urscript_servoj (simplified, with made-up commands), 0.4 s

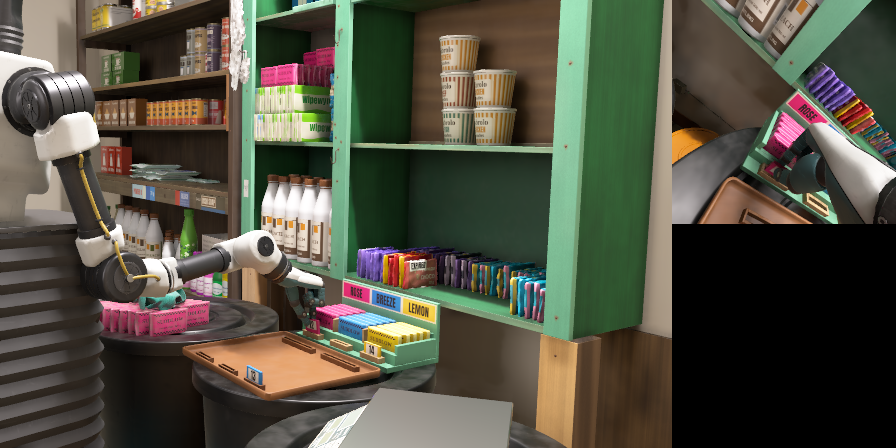R joints 17 3 87 -13 -51 17, 575 -294 691, 19 -11 -98, 95 -22 21, 0, tips 15 39 125, 16 55 126, 6 44 66, -10 41 59, -21 41 53. Torso joints 263. Base. Camera -635 -1417 1087, 75 65 -11, 66 -75 2
servoj([0.3041, 0.0600, 1.5144, -0.2228, -0.8924, 0.2898])
rq_move(255)
set_thumb([0.015, 0.039, 0.125])
set_index([0.016, 0.055, 0.126])
set_middle([0.006, 0.044, 0.066])
set_ring([-0.010, 0.041, 0.059])
set_little([-0.021, 0.041, 0.053])
set_torso([0.263])
set_base([0.000, 0.000, 0.0000])

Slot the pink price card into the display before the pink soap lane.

servoj([0.2862, 0.0929, 1.5155, -0.1391, -0.8520, 0.3121])
set_thumb([0.016, 0.047, 0.123])
set_index([0.017, 0.047, 0.124])
set_little([-0.021, 0.040, 0.053])
